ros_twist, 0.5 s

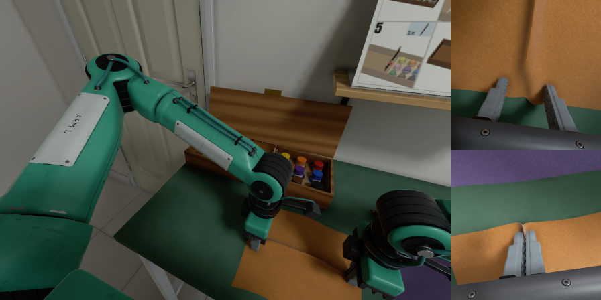R 379 -162 13, 0 0 -100, -100 6 0, 2. L 390 47 16, -1 -1 -100, -100 7 0, 46. Base. Head 22 36. Camera 135 32 462, 75 30 -59, 38 -93 0

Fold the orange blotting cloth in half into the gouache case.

right_twist: {linear: {x: 0.000, y: 0.000, z: 0.000}, angular: {x: 0.00, y: 0.00, z: 0.00}}
right_gripper: {position: 0.002}
left_twist: {linear: {x: 0.001, y: 0.002, z: -0.006}, angular: {x: 0.00, y: 0.00, z: 0.00}}
left_gripper: {position: 0.046}
cmd_vel: {linear: {x: 0.000, y: 0.000}, angular: {z: 0.000}}
head: {pan: 0.00, tilt: 0.00}
